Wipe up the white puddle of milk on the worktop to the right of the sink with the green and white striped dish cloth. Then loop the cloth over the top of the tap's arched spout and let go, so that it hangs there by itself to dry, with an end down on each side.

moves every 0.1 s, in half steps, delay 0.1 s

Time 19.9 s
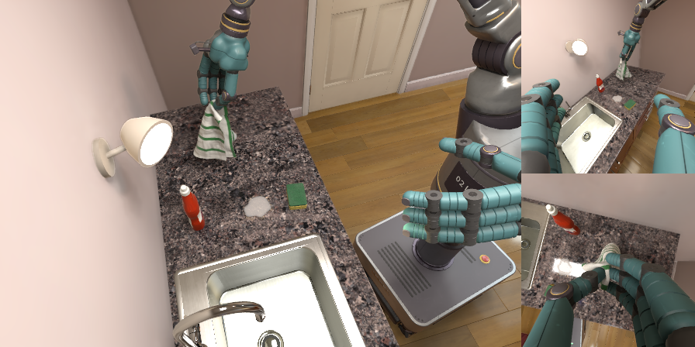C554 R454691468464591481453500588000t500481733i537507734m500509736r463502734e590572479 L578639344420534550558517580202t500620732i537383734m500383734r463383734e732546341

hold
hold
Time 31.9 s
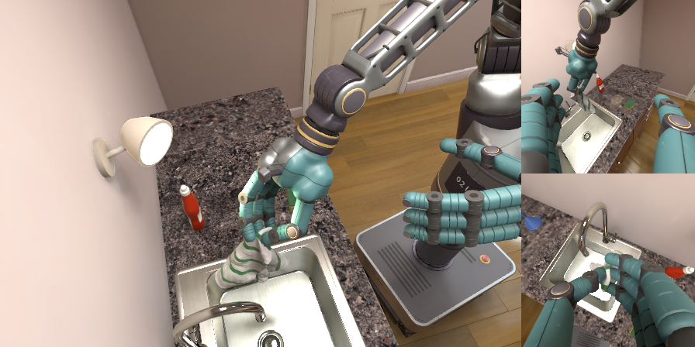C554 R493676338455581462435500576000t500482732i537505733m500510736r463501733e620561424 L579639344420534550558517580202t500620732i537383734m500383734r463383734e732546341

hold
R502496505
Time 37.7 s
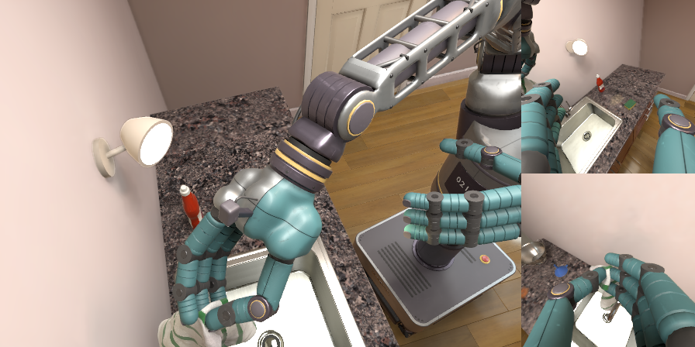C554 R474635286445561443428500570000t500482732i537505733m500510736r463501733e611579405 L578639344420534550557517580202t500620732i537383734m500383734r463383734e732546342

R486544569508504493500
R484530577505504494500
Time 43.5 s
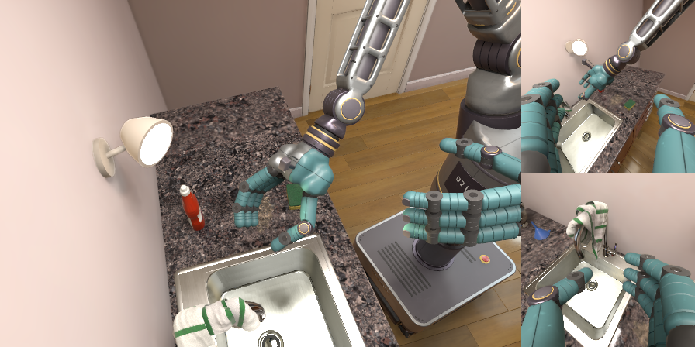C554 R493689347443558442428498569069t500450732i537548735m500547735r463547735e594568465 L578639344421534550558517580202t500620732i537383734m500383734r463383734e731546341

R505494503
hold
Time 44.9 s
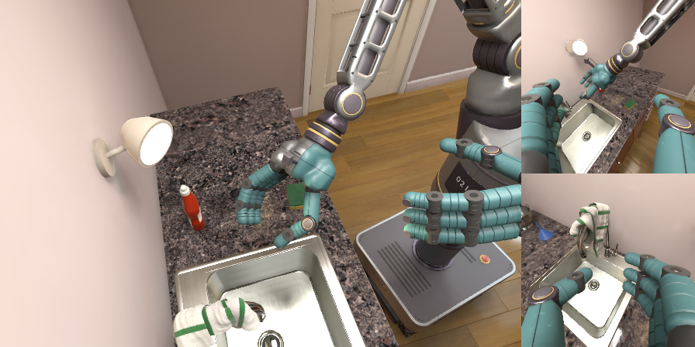C554 R494688348444558440427499568069t500450732i537548735m500547735r463547735e594569471 L579639344420534550558517580202t500620732i537383734m500383734r463383734e732546341

hold
hold
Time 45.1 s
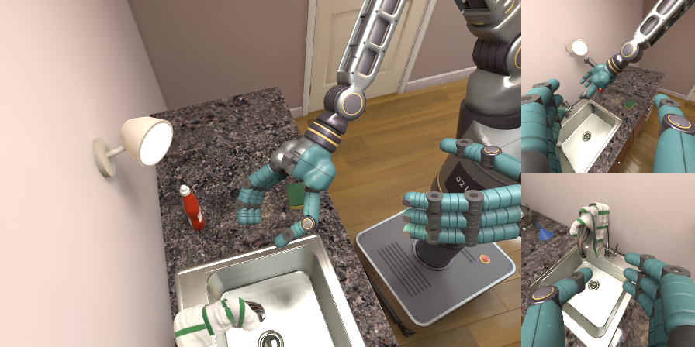C554 R494688348444558440427499568069t500450732i537548735m500547735r463547735e594569471 L578639344420534550558517580202t500620732i537383734m500383734r463383734e732546341

hold
hold
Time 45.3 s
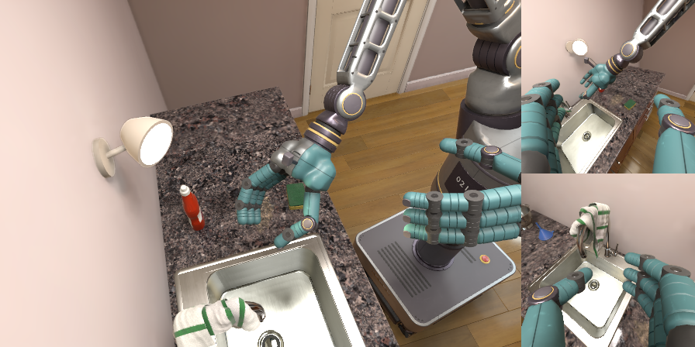C554 R494688348444558440427499568069t500450732i537548735m500547735r463547735e594569471 L578639344420534550558517580202t500620732i537383734m500383734r463383734e732546341

hold
hold
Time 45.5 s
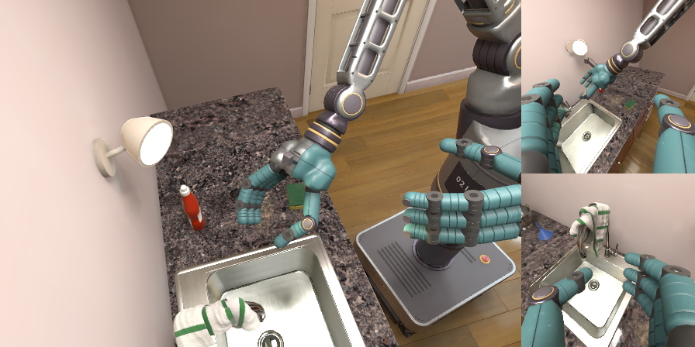C554 R494688348444558440427499568069t500450732i537548735m500547735r463547735e594569471 L578639344420534550558517580202t500620732i537383734m500383734r463383734e732546341

hold
hold
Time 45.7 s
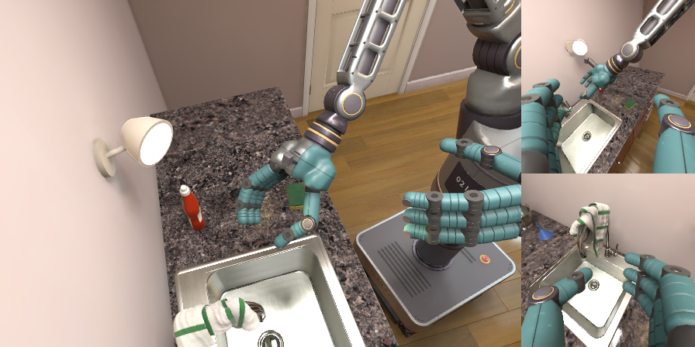C554 R494688348444558440427499568069t500450732i537548735m500547735r463547735e594569471 L578639344420534550558517580202t500620732i537383734m500383734r463383734e732546341

hold
hold
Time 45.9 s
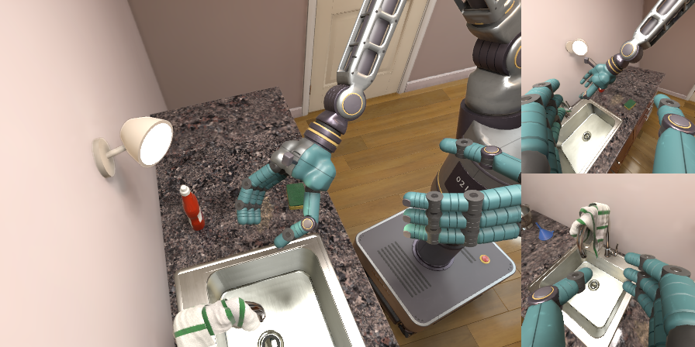C554 R494688348444558440427499568069t500450732i537548735m500547735r463547735e594569471 L578639344420534550558517580202t500620732i537383734m500383734r463383734e732546341

done
